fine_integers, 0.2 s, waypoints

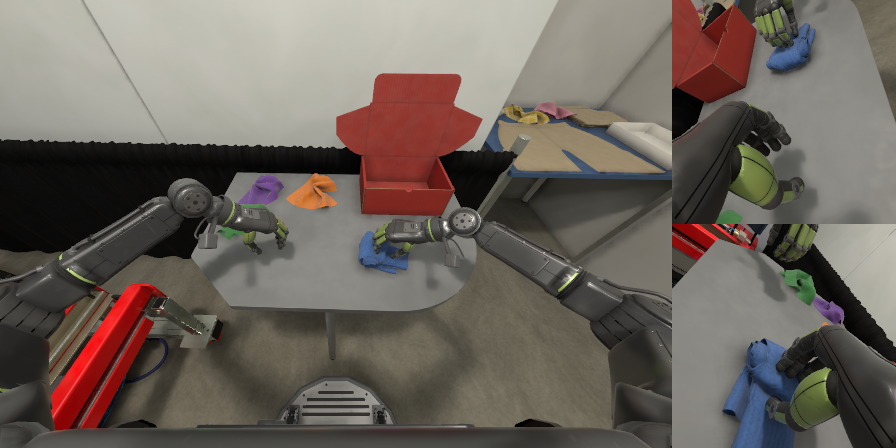R 476 -146 821, 8 27 -96, 28 92 28, 32, tips 14 23 124, 21 70 125, 4 70 125, -13 70 121, -28 72 109. L 453 176 878, 0 0 -100, -37 93 0, 41, tips 15 -19 124, 21 -75 125, 4 -75 125, -13 -75 122, -28 -77 109. Base. Head 0 48. Camera 101 0 1361, 67 0 -74, 0 -100 0
47592,-14569,82117,4561,30416,4329,3157,1447,2344,12409,2080,7010,12541,412,6993,12495,-1287,7010,12133,-2774,7244,10915,45254,17638,87832,5903,-30814,38,4065,1473,-1908,12444,2070,-7458,12538,394,-7488,12542,-1271,-7509,12160,-2753,-7672,10903,0,0,0,-14,8366

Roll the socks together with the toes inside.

47577,-14666,82495,4580,30612,3285,3404,1453,2245,12414,2077,7100,12538,414,7075,12495,-1286,7276,12133,-2768,7389,10916,45244,17657,87839,5888,-30814,30,4096,1485,-1907,12445,2067,-7465,12535,391,-7510,12531,-1268,-7523,12160,-2739,-7723,10901,-1,2,1,-11,8366
